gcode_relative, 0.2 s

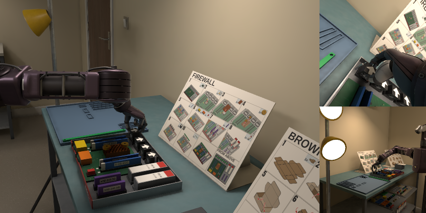R 469 -362 54, 1 1 -100, 74 -67 0, 23, tips 13 21 104, 20 56 106, 6 57 105, -9 35 47, -18 35 43. Base. Camera -485 -886 554, 86 38 -34, 42 -91 4

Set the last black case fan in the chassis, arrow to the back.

G91 G1 X0.0 Y0.0 Z0.0 A0.0 B0.0 C0.0 S8.5
